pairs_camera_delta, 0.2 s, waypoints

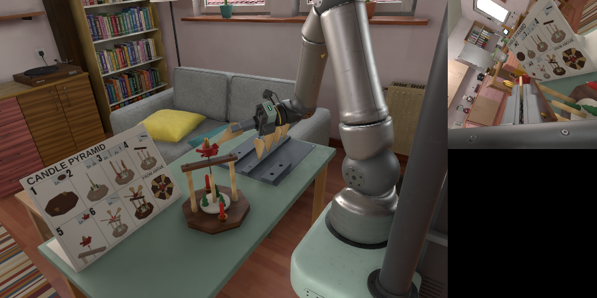R 31 -57 917, -94 32 -12, 3 44 90, 2. Base. Camera 642, -7 -87 -48

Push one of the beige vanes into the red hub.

position x=-5 y=+3 z=-2 rotation rx=+0.0 ry=+0.2 rz=-0.2 grip=-1 | base forward=+0 left=+0 turn_left=+0.0
